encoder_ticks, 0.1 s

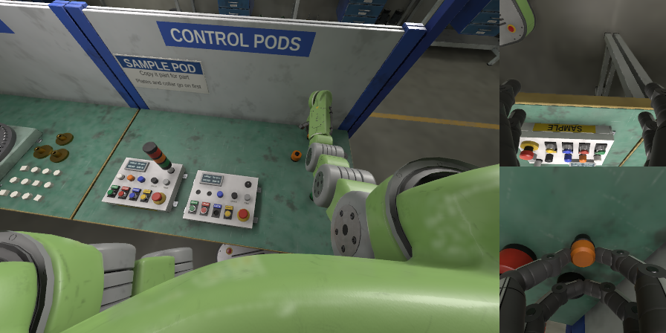R joints 21 45 -2 49 137 101 116, 619 -465 40, 5 -24 -97, 98 21 0, 19, tips 18 -17 145, 18 18 145, -18 5 140, -18 -4 140. L joints 91 -12 56 70 96 -165 -113, 151 575 125, 31 -9 -95, 28 96 0, 126, tips 18 74 147, 18 -74 147, -18 -74 147, -18 74 147. Torso joints 746. Base. Head -10 62. Camera 96 -11 773, 46 -8 -88, -18 -98 0
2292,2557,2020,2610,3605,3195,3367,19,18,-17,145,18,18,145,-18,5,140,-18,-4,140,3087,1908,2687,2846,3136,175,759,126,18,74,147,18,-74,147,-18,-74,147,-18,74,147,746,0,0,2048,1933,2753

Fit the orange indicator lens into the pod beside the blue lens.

2287,2536,2034,2637,3591,3224,3355,4,18,15,128,18,-27,117,-18,-24,121,-18,24,120,3087,1908,2687,2846,3136,175,759,126,18,74,147,18,-74,147,-18,-74,147,-18,74,147,746,0,0,2048,1934,2753
